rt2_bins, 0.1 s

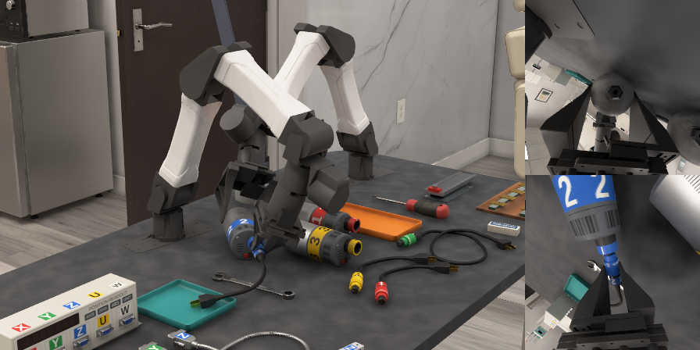R 321 -282 48, -27 -26 -93, 53 76 -37, 20. L 162 -196 34, 53 -60 -60, 52 79 -32, 65. Camera 1443 -1304 661, -70 65 -30, 68 74 -1

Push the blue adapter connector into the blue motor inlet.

0 128 128 128 128 127 128 219 128 128 128 128 128 128 68
